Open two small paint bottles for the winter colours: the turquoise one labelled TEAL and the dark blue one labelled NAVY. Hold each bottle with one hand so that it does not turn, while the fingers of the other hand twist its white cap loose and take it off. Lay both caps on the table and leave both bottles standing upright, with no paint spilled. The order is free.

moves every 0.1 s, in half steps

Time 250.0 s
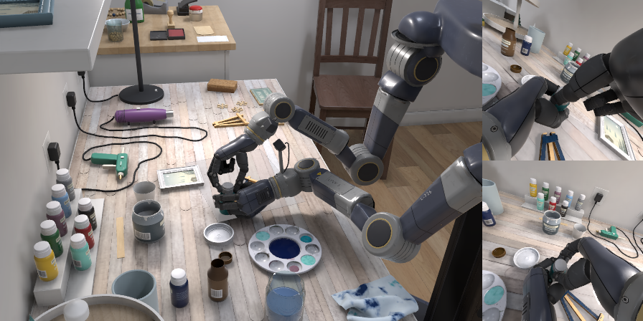C531 R494671500495592462400494499023t518528624i523567625m508566624r490540561l479540555e586671530 L488681502417541537544508590001t515463622i524446624m507448623r490456556l478458551e579659440

R500498498502460500500m497479491l500500498 Lt499464480i497513495m498512493
R500498498502460500500t501545475r500501497l500501498 Lt499464479i497514494
R500498498502460500500
R500500500502464500500t499545476m501482493l500501498 Lt498465480i497514494
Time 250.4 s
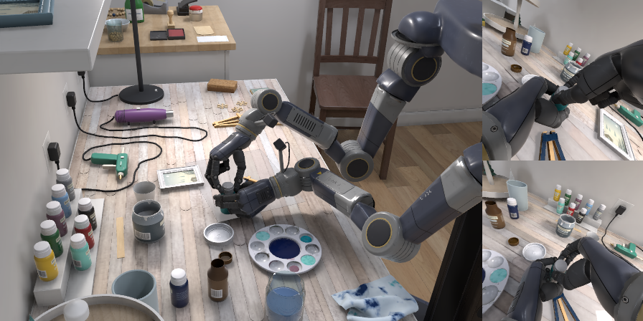C531 R494671500505593464406493467021t522528624i522566625m503564623r490541557l479541552e580669531 L489681502417541537544508590001t516463622i523446623m508449623r490456555l478458550e579659440

R502500500500476500500
Rt496545475r499501499l500501499 Lt497466481m497509494
Lt497467482i497511496
Rt494545475m501484493r500502499
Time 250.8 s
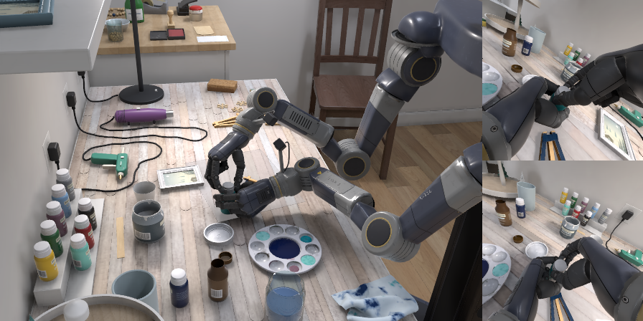C531 R494671500507593464408492461022t523528624i522566625m504564623r490542556l478542551e578668531 L489681502417542536543508590000t516463622i524446624m507449623r490456555l478458550e579659440

R502500498500496498500
R502500498500482498500t493545475
R500500498502466498500
R500500496502460500500t491545475m501484494
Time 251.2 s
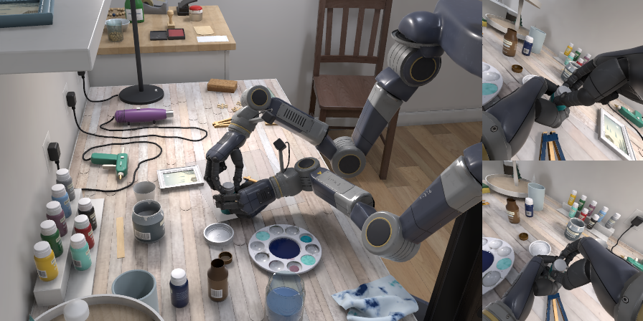C531 R494671500512594467415492448021t524528624i522566625m505563622r490543556l478542551e574667532 L489681502416541536542508590000t517462621i524445624m507449622r490457554l478458550e579659441

R502500496502458500500 Lt497466481i497513494m498510494
R502498498502458500500 Lt497465480i496514494m498511494
R502498500502460500500 Lt498464479
R500500500502474498500 Lt498463478m497511493
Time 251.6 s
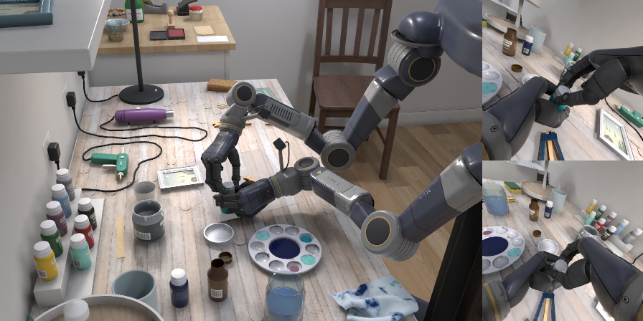C531 R494671500519594472432492427020t525529624i521565624m506563622r490543556l478542551e567663533 L489681502416541536542508590000t517462621i522446623m508450622r490456554l478458550e579659441

R502500500502488498500 Li497516493
hold
Lt498461476i498520491m499512493
R500498504500494498500t488544475m500485495r499500500 Lt499459473i500525487m499512492
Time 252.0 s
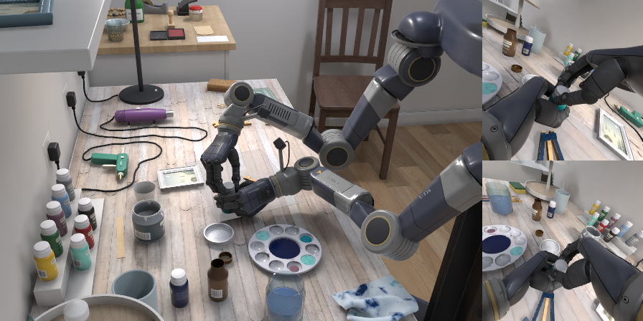C531 R494671500520594473434492425020t525529624i522565624m506563622r490543556l478542551e566662533 L489681502416541535542508590000t517462621i521447623m505450622r490456554l478458550e579659441

R500498502502482500500 Lt499458473i499523488
R498500500504468500500 Lt498458473i497515493
R498500500504460500500 Lt498459474i498512495m498511493
R500500500504460500500i500479492m501487496 Lt497459474i498510496m498510493
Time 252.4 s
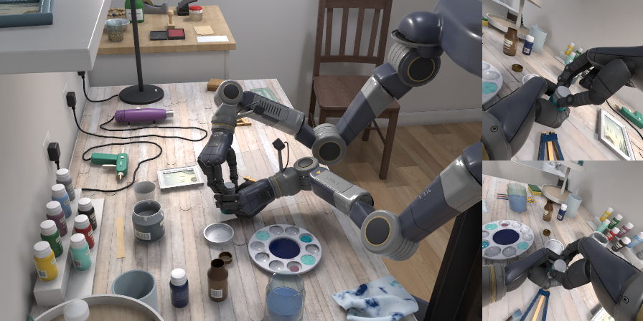C531 R494671500524595478451492413020t525529624i521566624m505562623r490543556l478542551e561658534 L488682502416542535542508591000t517463621i525450622m507451622r490456555l478458550e579659441

R502500500502472500500 Lt497461476i497506498m498510494
Lt496462478i497504499m498509494
R504502498502494498500i498479493m499487496 Lt495464479i497507498m499509494
Li497511496
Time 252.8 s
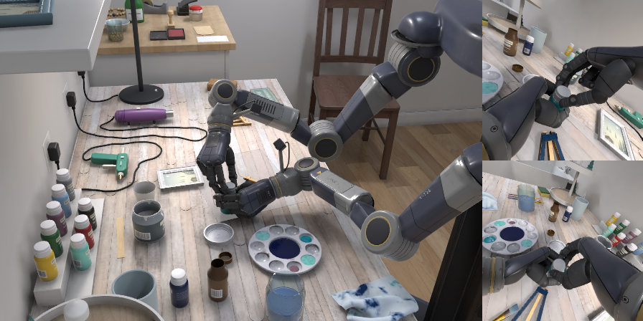C531 R494671500525595480458492410021t525529624i524567625m506563623r490543556l478542551e558656535 L489681502416541535542508591000t517462621i524446624m507450622r490456555l478458551e579659441

R504502498502494498500 Lt494466480m498508495
R504502498502482498500t488543476i498478492 Lt494466481
R504502496504468500500
R504504496504462500500 Lt494467482m497507496
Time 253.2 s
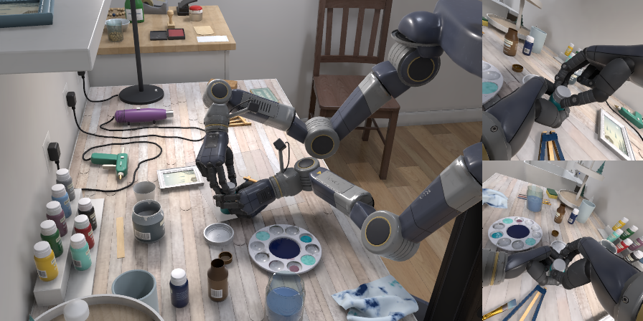C531 R494671500526595485470493405020t525529624i524567625m505562623r490543556l478542551e556654535 L489681502416541535542508591000t517462621i523447624m508450622r490456555l478458551e579659441

R504504496504462500500 Lt494468482i498511495
R506504497504474498500i498479493m501489496 Lt493468483i498510496m498506496
Lm499507495
Rt488542477 Lt495466481m499509495
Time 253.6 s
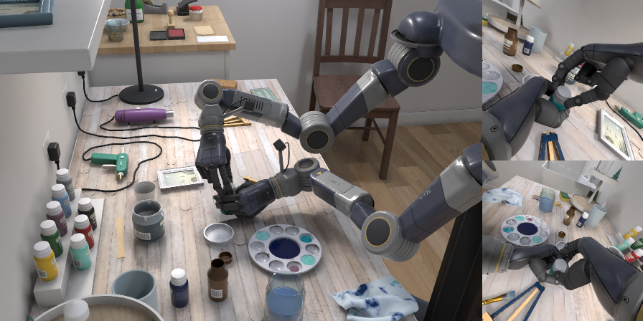C531 R494671500528595490483494402021t514531623i527567625m506567624r490543556l478542551e552650535 L489682501416541536542508590000t516463621i524447623m506450623r490456555l478458551e579659441

Rt493540479m500484494
R502504496500500500500t498539479m500480492 Li497511496
R502504498500512498500
R502504498498526498500t507535482m500479492 Lt495465481i497513495m500508494
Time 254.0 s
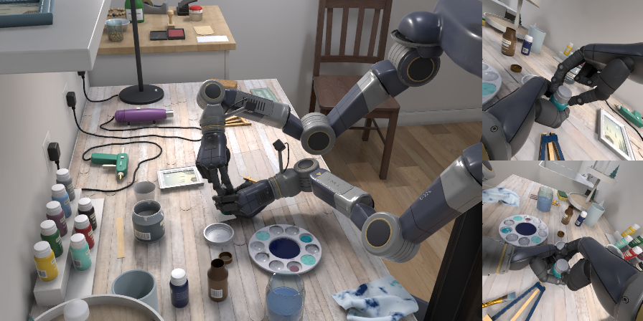C531 R494671500528595489479494402017t502535620i528565625m507569625r490543556l478542551e553651535 L488682502416541536543508590000t516463621i523446624m505450623r490456555l478458551e579659440

R504502500498534498500t511534483i493481492 Lt495466481i498514493
R502502500498536498500t510527489i495486494m499483494
R502502500498536496500t505509498i498496499m499494499
R500504500498536496500t502499500i502501500m499501500 Lt496463479i498510496m500509494
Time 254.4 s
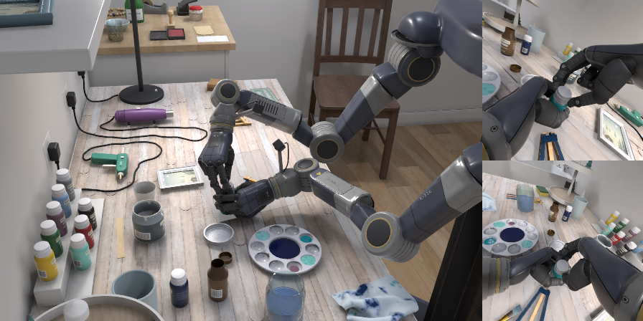C531 R495670500524595479452493412017t499534620i527564625m508569625r490543556l478542551e560657535 L488682502417541537544508590000t516463621i523449622m504450623r490456555l478458551e579659440

R500504500498538498500t502498500i501503500m499502500 Lt497461476i497510496m500511492
R500502502498538498500t501498500i501504500m499504500 Lt498460475m501512491
R500502502498538498500t501497500i500506500m499505500 Lt498459475i497513495m501513491
R500502502498538498500t508488503i500509501m499508501r500500503l501498502 Lt497461476i497514494
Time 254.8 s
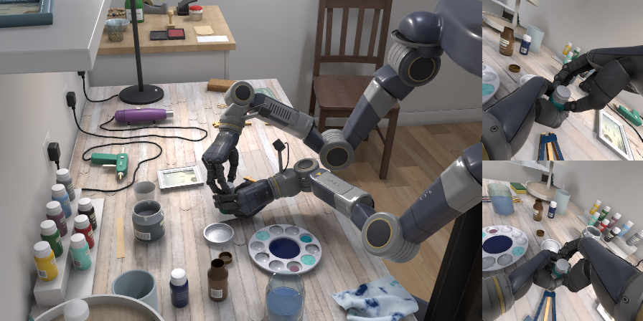C531 R495671500520594472431493428023t500531620i528565624m507572624r490543556l478542551e566662534 L488681502417541538544508589000t516462621i523447623m506449623r490456556l478458551e579659440

R500500502498540500500t511489504i497511501m499509501r500499504l500499503
R498500502498540500500t511492503i496512501m498508501r500498507l501498506 Lt497462477i498516493m499512492
R500500502498540498500t508496502i496510501m499500500l500500504 Lt497460475i500523488m500512492
R502498500498538498500t507497501i497501500m500495500r500500503l500500502 Lt498460474i500524487m499513491
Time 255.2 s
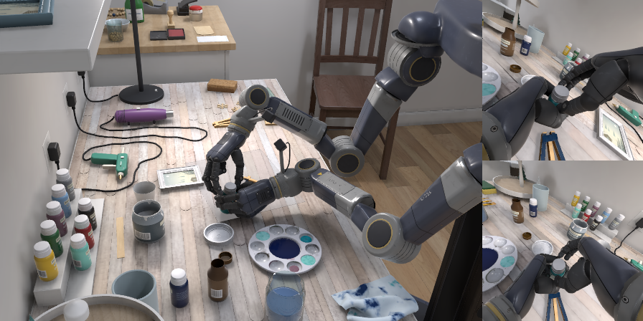C531 R494671500513593466415493447042t512522624i525577625m506580625r490541563l478540556e574667532 L489681502417541538544508589000t517461621i519448623m506450623r489456555l478458550e579660440

R504498500498536498500t506497501i499497500m501493500r500500502l500500502 Lt497462476i500520490m499512492
R506498499498536500500i500496500r500500502 Lt494467482i499508497m500509494
R506498499498536500500t505497501i500497500 Lt493471485i500504499m499507495
R506498497498536498500l501500501 Lt494468482i499507497m499509494
